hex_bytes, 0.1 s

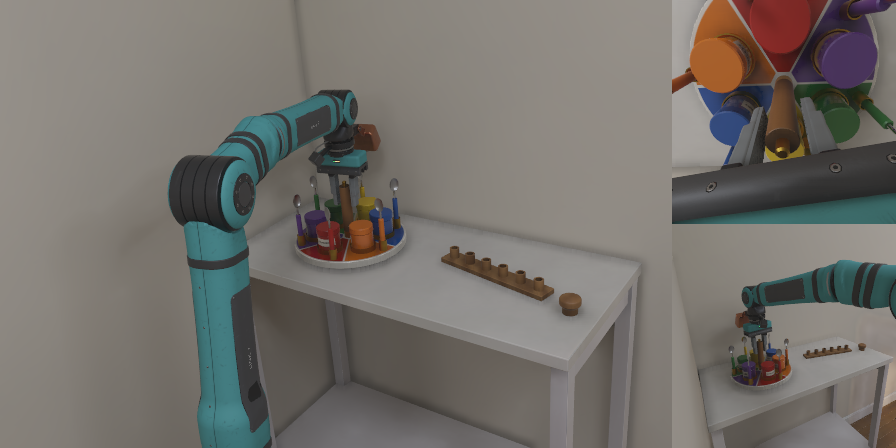R -53 715 1669, 0 100 -1, -90 1 44, 35. Base. Camera 1690, -5 42 91, 99 11 0

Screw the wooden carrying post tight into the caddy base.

800800800800800800AE3800800800
